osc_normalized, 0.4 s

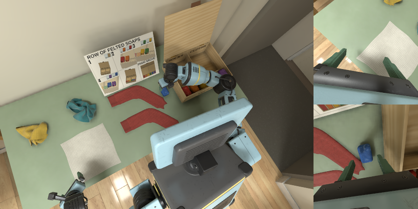R 565 -166 902, 0 0 -100, -1 -100 0, 66. L 306 545 937, 44 25 -86, 50 -86 0, 110. Base. Camera 268 181 1868, 21 -23 -95, -49 -87 10

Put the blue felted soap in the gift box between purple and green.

[-0.004, -0.001, -0.296, 0.000, 0.000, 0.000, -0.20, 0.000, 0.000, 0.000, 0.000, 0.000, 0.000, -1.00, 0.000, 0.000, 0.000]
